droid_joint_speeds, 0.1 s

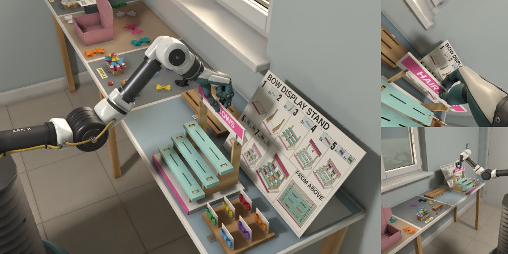R joints 80 4 60 -16 -87 -7, 729 -341 1011, 5 -32 -95, 99 -13 9, 1, tips 15 39 125, 24 55 126, 6 55 126, -10 43 56, -22 42 51. Torso joints 207. Base. Camera 111 -1070 1735, 44 62 -64, 82 -58 0

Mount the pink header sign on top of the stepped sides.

[-0.07, 0.00, 0.04, 0.00, 0.03, 0.01, 1.00, 0.000, 0.000, 0.000, 0.000, 0.000, 0.000, 0.000, 0.000, 0.000, 0.000, 0.000, 0.000, 0.000, 0.000, 0.000, 0.000, 0.000, 0.000, 0.00]
